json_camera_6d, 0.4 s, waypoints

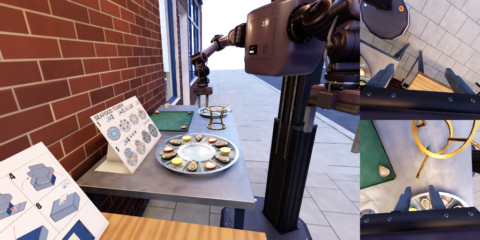R 144 -90 1159, 5 95 32, 93 7 -37, 36. L 369 40 455, 5 94 33, 25 31 -92, 110. Base. Camera 482, -5 -94 -33
{"right": {"position": [0.144, -0.090, 1.159], "rotation": [0.368, -0.315, 0.875, 0.928, 0.070, -0.365], "gripper": 0.036}, "left": {"position": [0.369, 0.040, 0.455], "rotation": [0.968, -0.127, 0.217, 0.247, 0.306, -0.919], "gripper": 0.110}, "base": [0.000, 0.000, 0.000]}

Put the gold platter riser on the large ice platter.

{"right": {"position": [0.187, -0.138, 1.253], "rotation": [0.177, -0.327, 0.928, 0.983, 0.007, -0.185], "gripper": 0.036}, "left": {"position": [0.369, 0.041, 0.454], "rotation": [0.968, -0.127, 0.217, 0.247, 0.306, -0.920], "gripper": 0.110}, "base": [0.000, 0.000, 0.000]}
